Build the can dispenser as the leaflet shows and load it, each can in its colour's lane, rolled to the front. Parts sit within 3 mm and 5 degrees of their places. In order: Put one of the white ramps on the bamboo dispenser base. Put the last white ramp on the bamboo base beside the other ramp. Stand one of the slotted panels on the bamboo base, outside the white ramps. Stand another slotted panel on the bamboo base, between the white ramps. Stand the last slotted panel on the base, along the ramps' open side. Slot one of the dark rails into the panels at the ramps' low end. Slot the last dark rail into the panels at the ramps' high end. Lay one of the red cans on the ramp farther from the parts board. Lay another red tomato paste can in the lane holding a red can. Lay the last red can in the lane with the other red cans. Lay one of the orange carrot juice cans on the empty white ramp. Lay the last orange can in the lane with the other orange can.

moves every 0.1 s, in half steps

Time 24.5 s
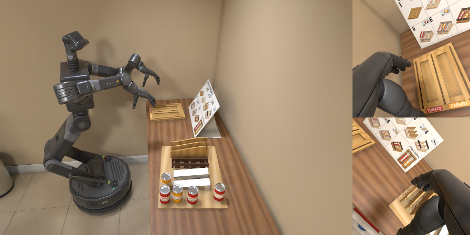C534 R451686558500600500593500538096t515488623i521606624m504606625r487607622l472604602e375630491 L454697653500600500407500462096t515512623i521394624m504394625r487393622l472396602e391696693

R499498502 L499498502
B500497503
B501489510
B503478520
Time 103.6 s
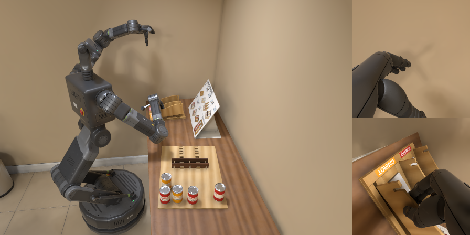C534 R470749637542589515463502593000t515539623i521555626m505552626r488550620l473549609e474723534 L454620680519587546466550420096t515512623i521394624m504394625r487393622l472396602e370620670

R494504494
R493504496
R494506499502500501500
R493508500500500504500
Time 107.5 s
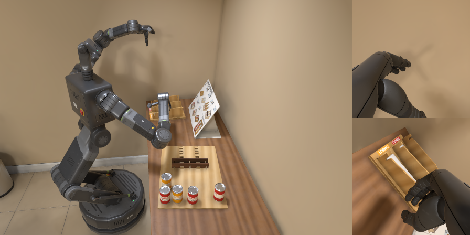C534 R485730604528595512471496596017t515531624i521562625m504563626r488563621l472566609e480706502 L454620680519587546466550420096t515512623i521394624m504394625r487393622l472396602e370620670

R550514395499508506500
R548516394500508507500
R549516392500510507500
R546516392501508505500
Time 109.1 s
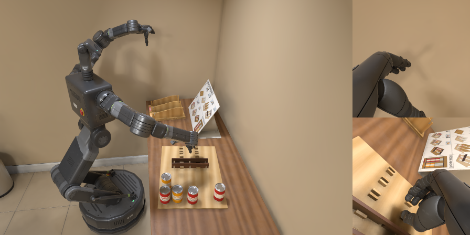C534 R524743520513599509495491599017t515531624i521562625m504563626r488563621l472566609e463657466 L454620680519587546467550420096t515512623i521394624m504394625r487393622l472396602e369620670

R540514410499506506500
R530516432500506504500
R518522459
R506522483
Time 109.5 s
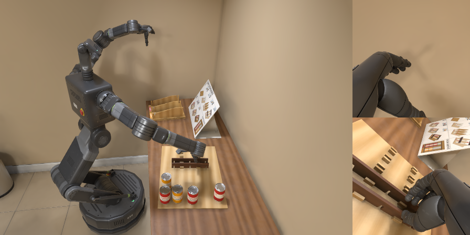C534 R531747506511599510499490600017t515531624i521562625m504563626r488563621l472566609e465661467 L454620680519587546466550420096t515512623i521394624m504394625r487393622l472396602e369620670

hold
hold
hold
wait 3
R500496504
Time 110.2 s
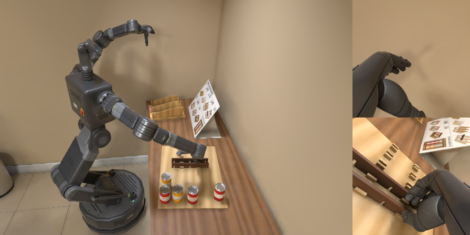C534 R531749505511599509499491600017t515531624i521562625m504563626r488563621l472566609e465662467 L454620680519587546467550420096t515512623i521394624m504394625r487393622l472396602e369620670

hold
hold
hold
R497518501
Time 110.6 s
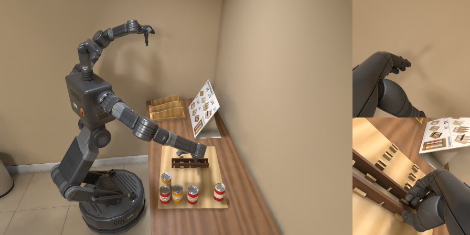C534 R531749506511599509499491600017t515531624i521562625m504563626r488563621l472566609e466662467 L454620680519587546466550420096t515512623i521394624m504394625r487393622l472396602e369620670

R496536500499500502500
R496546500
R499538502
R499524502
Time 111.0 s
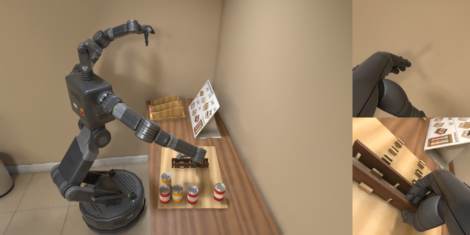C534 R531757505510599509499491600017t515531624i521562625m504563626r488563621l472566609e468666469 L454620680519587546466550420096t515512623i521394624m504394625r487393622l472396602e369620670

hold
hold
Rt500501501i500497500m500496500r500498500l500498500
Rt500504501i500495500m500494500r500496500l500496500
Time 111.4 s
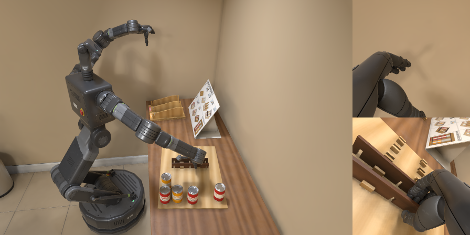C534 R531758505510599509499491600016t515531624i521562626m504562626r488563621l472565609e468667469 L453620680519587546466550420096t515512623i521394624m504394625r487393622l472396602e369620670

Ri500494500m500494500r500496500l500496500
Rt500506500i500494500m500494500r500495500l500496500
Rt500507500i500494500m500499500r500495500l500496500
Rt500507499i500494499r500495500l500496500
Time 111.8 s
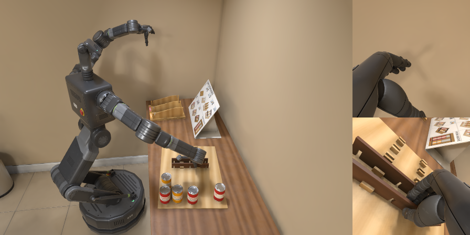C534 R531758506510599509499491600005t515537625i521556626m504557626r488557621l472560609e468667469 L453620680519587546467550420096t515512623i521394624m504394625r487393622l472396602e369620670

Rt500503499i500497499m500497499r500494500l500494500
Rt501514494i499491496m501494497r500498499l500492500
Rt503527488i499484493m501491496r500496498
Rt505535482i499480491m501490495r501494498l501496500
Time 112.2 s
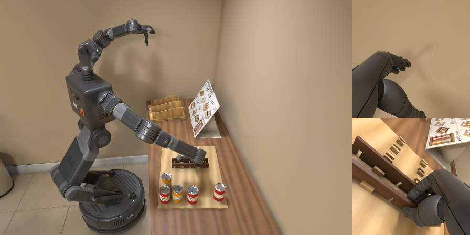C534 R531758506510599509499491600001t515538624i521554626m504555625r487555621l471553609e468667469 L454620680519587546467550420096t515512623i521394624m504394625r487393622l472396602e369620670

Rr501496498
Rr501495498
R498488499l502497499
R498470499i501481491r500496498e488492488
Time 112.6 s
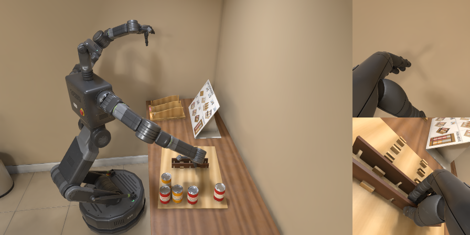C534 R531758506510599509498492600000t515539624i518554625m505554625r488554622l472553610e468667469 L454620680519587546466550420096t515512623i521394624m504394625r487393622l472396602e369620670

R500450500m500491496e480486483
R500436500
R492436514
R482436529t503533482l499499500
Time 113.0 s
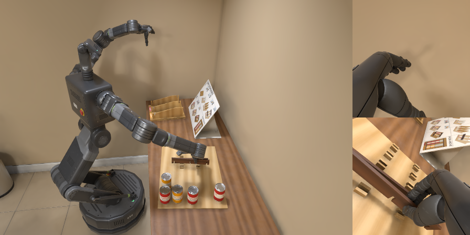C534 R531748506510599509499491600000t516539624i521554626m504553625r487552620l473551609e464664466 L453620680519587546466550420096t515512623i521394624m504394625r487393622l472396602e369620670

R470440557500498500500
R460452581500496500500
R451464601500494500500
R447468606t502532483i498478490l500498499
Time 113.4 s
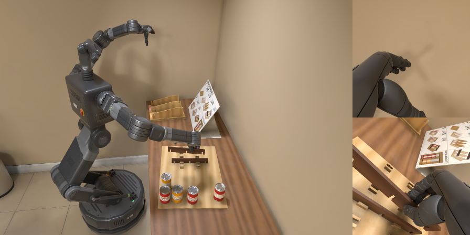C534 R524738520510599509497492600000t517540624i521555626m504554625r487552620l472551609e460659463 L453620680519587546467550420096t515512623i521394624m504394625r487393622l472396602e369620670

R445468607500496500500
R445470607
R445472607501500503500
R445476607501506503500
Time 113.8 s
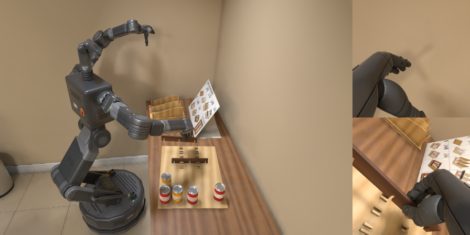C534 R513733540510599508495492600000t517540624i522555626m504554625r487552620l472550609e460657464 L453620680519587546467550420096t515512623i521394624m504394625r487393622l472396602e369620670

R445480610502510501500
R444484611500516500500t500532483i498478489r501499500l501500500
R445490607499520502500
R443494606499524502500
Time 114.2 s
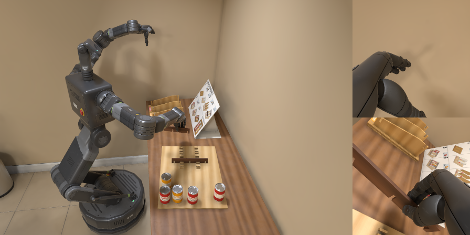C534 R502730561510599507504493600000t516540624i520555626m504554625r488552621l472550609e466661468 L453620680519587546467550420096t515512623i521394624m504394625r487393622l472396602e369620670

R446498605502530501500
R446500605502534501500
R446502608500540500500
R450504605500542500500
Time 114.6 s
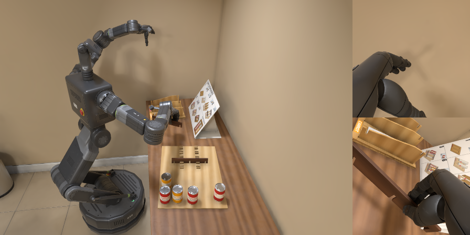C534 R492731581510599504525493597000t516540624i520555626m504554625r488552621l472550609e476677478 L454620680519587546466550420096t515512623i521394624m504394625r487393622l472396602e369620670

R450504605501544498500
R450506605501544498500
R450506603500542500500
R448508602500542500500t500531484i499477489
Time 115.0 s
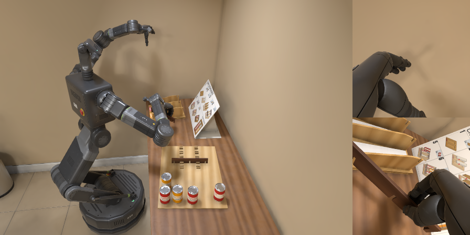C534 R482732601511599502552493585000t516540624i520555626m504554625r488552621l472550609e484700504 L454620680519587546466550420096t515512623i521394624m504394625r487393622l472396602e370620670

R447506603500542500500e500572673
R444508604498542499500e488554675
R445506602498542499500
R443508601498542499500
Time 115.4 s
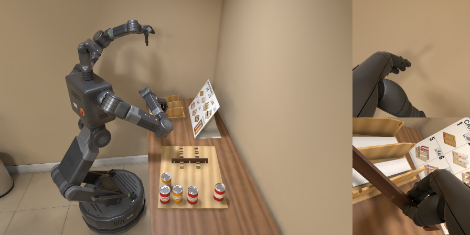C534 R472734621510599498574493567000t516540624i522555626m504554625r488552621l473551609e482712537 L454620680519587546466550420096t515512623i521394624m504394625r487393622l472396602e370620670

R443506601500540500500
R446506601500540500500
R448506597500538500500e444486632
R452506588500536500500e466452615
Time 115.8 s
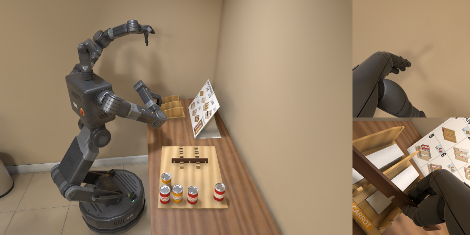C534 R462736641509599495589494545000t516540624i522555626m504554625r488552621l473551609e470714566 L453620680519587546467550420096t515512623i521394624m504394625r487393622l472396602e370620670

R463508569500528500500e482438587
R480518541500518500500e492454551
R490520517e499476521
R496514502502502501500e502492504
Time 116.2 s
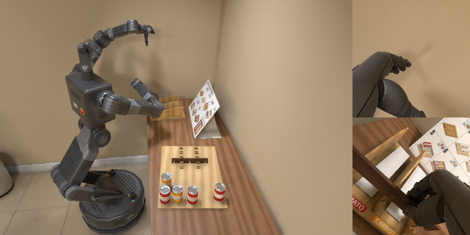C534 R457739651509599493595494532000t516540624i522555626m504554625r488552621l473551609e468705578 L453620681519587546467550420096t515512623i521394624m504394625r487393622l472396602e370620670

hold
hold
Rt499531484i497478489m500493496l501498499
hold
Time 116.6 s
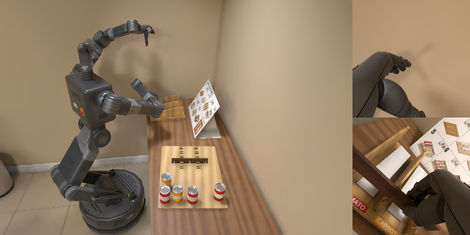C534 R457740651508599494595494532000t516540624i522555626m504554625r488552621l473550609e468705578 L453620680519587546467550420096t515512623i521394624m504394625r487393622l472396602e370620670

hold
R500498496
hold
R500498496
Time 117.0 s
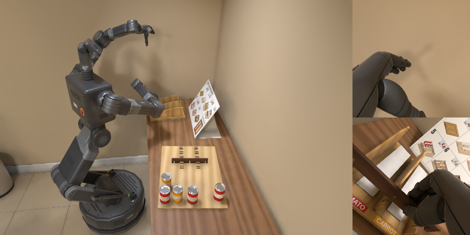C534 R457740651508599494595494532000t516540624i521555626m503553625r488552621l473550609e468705578 L453620680519587546467550420096t515512623i521394624m504394625r487393622l472396602e370620670

hold
hold
R499506497
R498516496502500501500
R498518496t498531485i499477489
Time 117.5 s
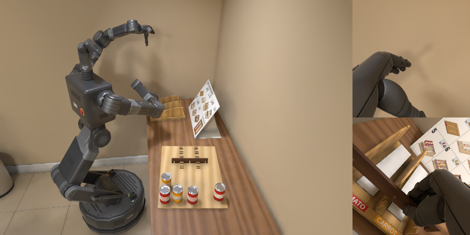C534 R457742651508600494595494532000t516540624i521555626m503553625r488552621l473550609e468706577 L453620680519587546467550420096t515512623i521394624m504394625r487393622l472396602e370620670

R499514497
R500510500
R500510500
R498510499
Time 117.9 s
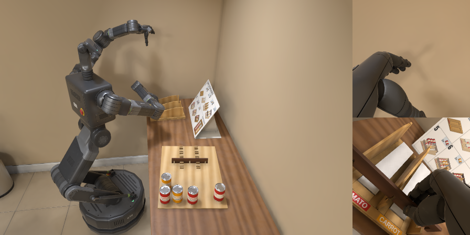C534 R457744651508600494595495532000t515540624i519555626m503554625r488552621l473550609e468707577 L453620680519587546467550420096t515512623i521394624m504394625r487393622l472396602e370620670

R499512497
R499514497
R499512497t499531484l500499500
hold
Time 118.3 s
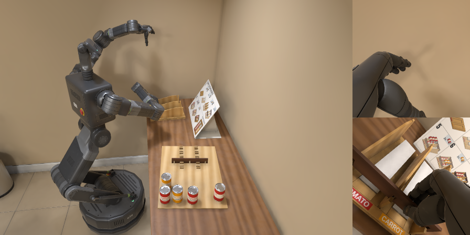C534 R457747650508600494595495532000t515540624i519555626m503554625r488552621l472550609e467709576 L453620680519587546467550420096t515512623i521394624m504394625r487393622l472396602e370620670

hold
hold
R498500499502500501500
R500502500503500502500
R500504500
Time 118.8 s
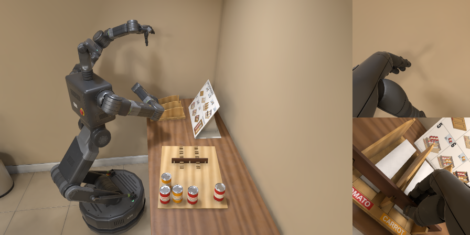C534 R457748651507600495595495531000t515540624i519555626m503554625r488552621l472550609e467709576 L453620680519587546467550420096t515512623i521394624m504394625r487393622l472396602e370620670

R499504497
R499504497
R499506497
R498508499
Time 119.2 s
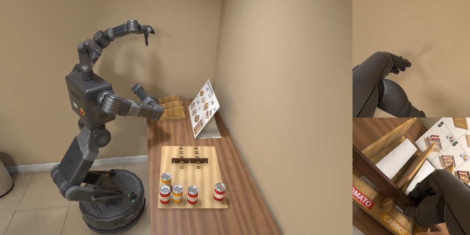C534 R457749651507600496595495531000t515540624i519555626m503554625r488552621l472550609e467710575 L453620680519587546467550420096t515512623i521394624m504394625r487393622l472396602e370620670

R498508499
hold
R499500497i500476488m501493497l500499500
hold
